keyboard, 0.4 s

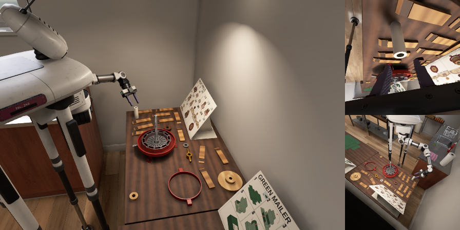R -271 820 1344, 47 74 -48, 71 0 70, 46. Base. Camera 1730, 1 57 82, 100 -2 0

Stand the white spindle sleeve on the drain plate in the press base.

> f35
